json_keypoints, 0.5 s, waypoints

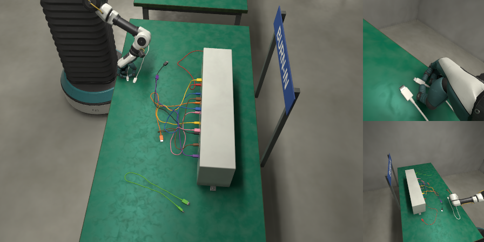R 316 -572 -3, 5 -29 -96, -98 -19 0, 2, tips 18 32 107, 19 55 108, 6 43 71, -10 40 63, -21 40 57. Base. Camera 540 -1788 1344, 3 57 -82, 100 -2 3
{"arm": {"points": [309.4, -537.4, 111.3, 326.4, -569.8, -3.5, 304.9, -573.8, -3.4], "thumb": [17.9, 32.4, 106.6], "index": [19.1, 55.4, 108.3], "middle": [6.2, 43.2, 70.9], "ring": [-9.7, 40.2, 63.1], "little": [-21.0, 39.9, 57.1]}, "base": [0.0, 0.0, 0.000]}

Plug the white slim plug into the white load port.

{"arm": {"points": [282.5, -563.5, 170.5, 304.1, -592.0, 55.5, 285.5, -599.4, 55.6], "thumb": [18.9, 44.1, 99.3], "index": [21.8, 39.7, 97.9], "middle": [6.3, 43.2, 65.8], "ring": [-9.6, 40.6, 58.0], "little": [-21.1, 40.4, 53.9]}, "base": [0.1, 0.4, -0.001]}
